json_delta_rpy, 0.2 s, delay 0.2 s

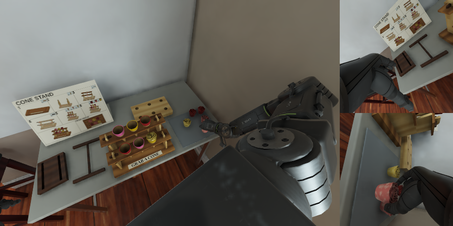R 344 -472 86, 34 -46 -82, 80 60 0, 31, tips 13 9 104, 13 69 106, 5 36 58, -8 34 52, -18 33 47. L 377 348 262, 0 0 -100, -100 0 0, 81, tips 13 10 103, 18 -89 104, 3 -89 105, -11 -90 102, -24 -88 86. Base. Head -34 52. Camera 114 -43 773, 51 -35 -78, -57 -82 0

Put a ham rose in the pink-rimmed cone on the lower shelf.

{"right": {"position": {"x": 6.8, "y": 27.3, "z": 23.5}, "rotation": {"roll": 0.0, "pitch": 0.0, "yaw": 1.1}, "grip": 0.20}}
